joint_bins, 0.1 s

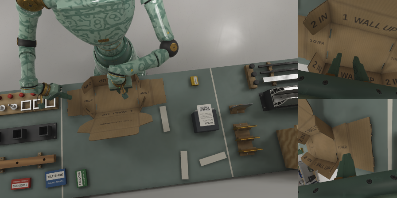R joints 10 33 -3 109 101 -105 51, 423 -233 70, 19 61 -77, 6 -79 -61, 0. L joints 60 21 -67 103 100 -128 115, 443 65 105, 8 -1 -100, -2 -100 0, 30. Torso joints 345. Base. Camera 777 156 1160, -24 4 -97, 16 99 0

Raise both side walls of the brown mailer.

139 134 114 126 122 114 145 0 126 141 134 135 132 129 121 56 129 128 128 128
